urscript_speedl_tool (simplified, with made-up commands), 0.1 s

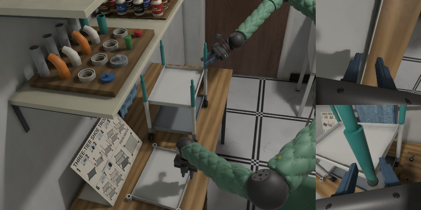R 170 965 1476, -87 41 -26, -29 0 96, 43. L 21 1234 901, 0 100 0, 93 0 -36, 30. Base. Camera 1298, -6 65 76, 100 10 0

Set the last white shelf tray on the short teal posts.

right: speedl(in_tool([0.002, -0.001, -0.117, 0.00, 0.00, 0.00]), a=5)
right: rq_move(156)
left: speedl(in_tool([-0.002, -0.001, 0.104, 0.00, 0.00, 0.00]), a=5)
left: rq_move(187)
set_base([0.000, 0.000, 0.00])
